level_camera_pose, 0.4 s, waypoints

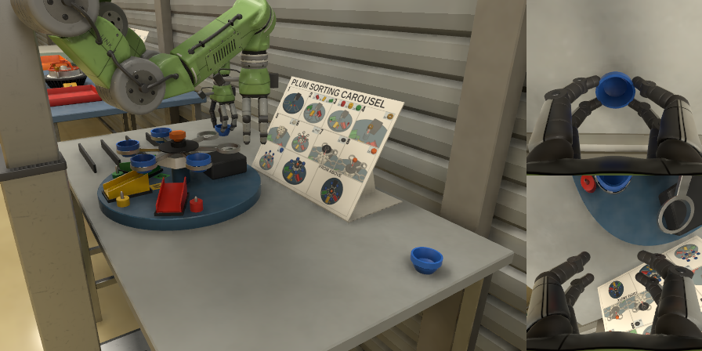R -21 290 953, 0 100 0, -4 0 100, 66, tips 19 -41 147, 18 41 147, -18 41 146, -18 -41 146. L -142 425 1472, 0 100 0, -52 0 85, 43, tips 19 32 146, 18 -27 146, -18 -25 145, -18 29 146. Base. Camera 489, 0 39 92, 100 0 0
R495573488500600500496500600066t500500500i500500500m500500500r500500500 L464606618500600500448500585043t500500500i500500500m500500500r500500500 B500500500

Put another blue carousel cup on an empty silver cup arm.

Rr500499500 L468591589500600500431500572028t500493499i500514496m500512497r500485496
